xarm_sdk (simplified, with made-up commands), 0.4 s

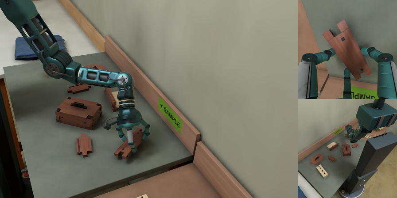R 546 -188 48, 23 -7 -97, 7 100 -5, 73, tips 0 -43 153, 42 24 153, -37 21 152. Base. Camera 513 -1072 860, 7 82 -56, 100 -4 7
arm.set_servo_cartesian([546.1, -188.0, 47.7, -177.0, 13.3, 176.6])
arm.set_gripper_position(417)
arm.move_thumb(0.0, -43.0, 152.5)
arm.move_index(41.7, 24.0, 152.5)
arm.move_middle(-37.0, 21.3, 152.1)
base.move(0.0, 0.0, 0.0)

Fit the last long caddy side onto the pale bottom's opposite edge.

arm.set_servo_cartesian([538.9, -172.4, 58.9, -190.1, 21.0, 137.1])
arm.set_gripper_position(331)
arm.move_thumb(0.0, -41.3, 151.4)
arm.move_index(34.1, 20.0, 151.5)
arm.move_middle(-34.3, 20.7, 151.3)
base.move(0.1, 0.0, 0.0)
